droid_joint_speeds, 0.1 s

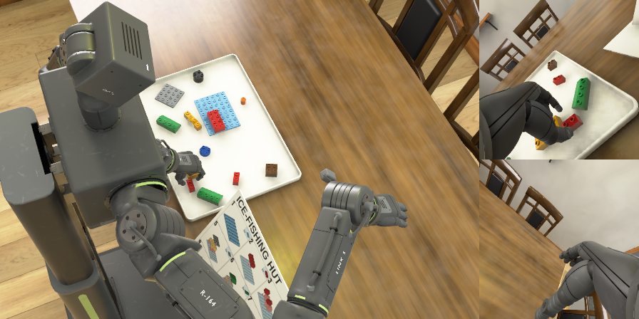R joints 123 74 -112 121 75 -69 50, 490 -297 1196, 0 0 -100, 100 0 0, 81, tips 13 -10 103, 18 89 104, 3 90 105, -11 90 102, -24 88 86. L joints -18 36 -56 123 -31 -69 71, 237 101 806, 0 0 -100, -100 0 0, 17, tips 13 -18 105, 13 -60 105, 6 -36 62, -9 -34 56, -18 -33 50. Torso joints 836. Base. Camera 21 -676 2377, 20 44 -88, 93 -36 3

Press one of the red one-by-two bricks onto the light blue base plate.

[0.00, -0.01, 0.00, -0.01, 0.00, 0.00, 0.00, 0.00, 0.000, 0.000, 0.000, 0.000, 0.000, 0.000, 0.000, 0.000, 0.000, 0.000, 0.000, 0.000, 0.000, 0.000, 0.000, 0.05, -0.02, -0.04, -0.20, -0.03, 0.12, 0.11, 0.78, 0.000, 0.000, 0.000, 0.000, 0.000, 0.000, 0.000, 0.000, 0.000, 0.000, 0.000, 0.000, 0.000, 0.000, 0.000, -0.001, 0.000, 0.000, 0.00]
